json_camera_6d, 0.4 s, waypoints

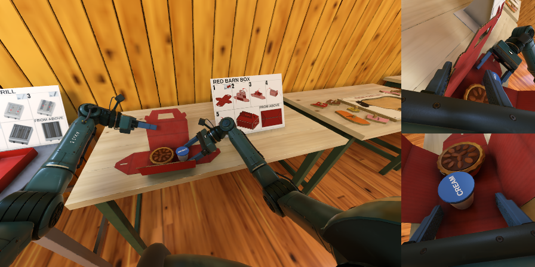R -54 86 608, -81 56 17, -23 -57 79, 90. L -212 -31 591, 80 16 58, 56 17 -81, 55. Base. Camera 1263, 0 -81 -59
{"right": {"position": [-0.054, 0.086, 0.608], "rotation": [-0.542, -0.598, -0.591, -0.229, -0.572, 0.788], "gripper": 0.090}, "left": {"position": [-0.212, -0.031, 0.591], "rotation": [0.229, -0.972, -0.048, 0.559, 0.172, -0.811], "gripper": 0.055}, "base": [0.000, 0.000, 0.000]}

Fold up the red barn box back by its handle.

{"right": {"position": [-0.053, 0.092, 0.611], "rotation": [-0.554, -0.593, -0.584, -0.230, -0.566, 0.792], "gripper": 0.090}, "left": {"position": [-0.206, -0.036, 0.574], "rotation": [0.430, -0.877, -0.213, 0.411, 0.400, -0.819], "gripper": 0.031}, "base": [0.000, 0.000, 0.000]}
